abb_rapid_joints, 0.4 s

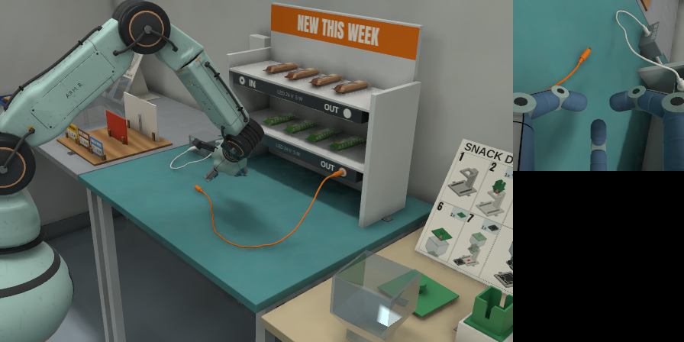R joints 16 37 101 70 57 -80, 531 38 106, 27 72 -64, 92 1 39, 28, tips 0 -22 133, 19 11 132, -19 11 132. Torso joints 239. Base. Camera -321 -1084 726, 60 69 -41, 75 -66 1
MoveAbsJ [16.0,36.9,100.6,70.3,57.3,-79.6], vmax, fine, tool0;
g_MoveTo 28.0;
Set_thumb [0.0,-22.0,132.7];
Set_index [19.2,10.7,132.4];
Set_middle [-19.1,11.0,132.5];
Set_torso [239.3];
Set_base [0.0,0.0,0.0];

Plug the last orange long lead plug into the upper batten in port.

MoveAbsJ [8.6,40.2,96.4,60.3,52.5,-75.1], vmax, fine, tool0;
Set_thumb [0.0,-21.8,132.6];
Set_index [19.3,10.7,132.3];
Set_middle [-19.1,11.1,132.4];
